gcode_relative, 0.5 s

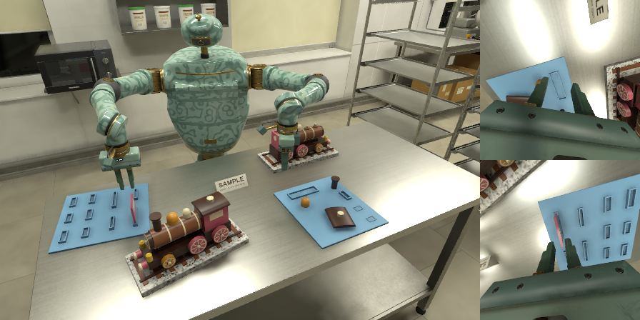R 657 -255 148, 0 -1 -100, 19 -98 1, 20. L 575 269 149, 0 0 -100, -99 17 0, 45. Base. Camera 1480 53 719, -85 6 -52, 7 100 -1

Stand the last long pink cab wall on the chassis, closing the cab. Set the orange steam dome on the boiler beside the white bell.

T1 G91 G1 X-0.6 Y1.7 Z-30.8
T2 G91 G1 X19.4 Y19.5 Z-23.4
